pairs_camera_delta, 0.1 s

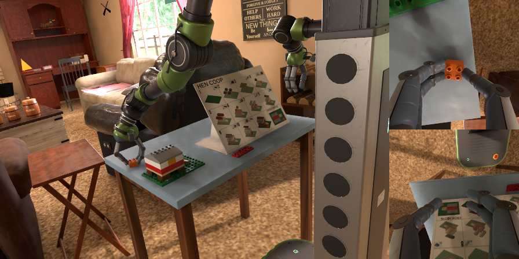R 408 -170 1131, 13 94 33, -75 31 -58, 42, tips 0 -30 145, 12 30 146, -12 29 147. L -240 117 1092, 12 94 32, -92 23 -32, 25, tips 0 21 144, 12 -21 147, -12 -21 147. Base. Camera 462, -13 -94 -33

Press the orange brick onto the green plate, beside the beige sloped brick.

R: position x=+0 y=+0 z=+0 rotation rx=+0.0 ry=+0.0 rz=+0.0 grip=+1 thumb thumb_x=+0 thumb_y=+0 thumb_z=+0 index index_x=+0 index_y=-1 index_z=+1 middle middle_x=+0 middle_y=+0 middle_z=+0 | L: position x=+0 y=+0 z=+0 grip=-15 thumb thumb_x=+0 thumb_y=-30 thumb_z=-15 index index_x=+0 index_y=+27 index_z=-12 middle middle_x=+0 middle_y=+27 middle_z=-11 | base forward=+0 left=+0 turn_left=+0.0
